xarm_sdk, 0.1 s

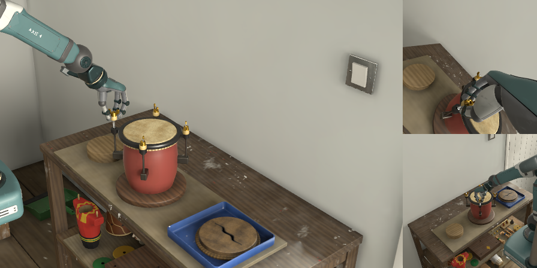R 491 56 260, 0 0 -100, 100 10 0, 12, tips 15 31 124, 24 56 125, 6 60 125. Base. Camera -288 -1314 1029, 56 68 -47, 78 -62 2
arm.set_servo_cartesian([491.0, 56.0, 259.7, -180.0, 0.1, 95.5])
arm.set_gripper_position(108)
arm.move_thumb(15.2, 30.8, 124.3)
arm.move_index(24.4, 56.5, 125.4)
arm.move_middle(6.1, 59.6, 125.1)
base.move(0.0, 0.0, 0.0)

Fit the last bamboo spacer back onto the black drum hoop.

arm.set_servo_cartesian([491.0, 56.1, 256.6, -180.0, 0.0, 95.6])
arm.set_gripper_position(0)
arm.move_thumb(16.3, 40.5, 121.4)
arm.move_index(23.5, 52.7, 124.4)
arm.move_middle(6.5, 55.5, 123.7)
base.move(0.1, 0.0, 0.0)
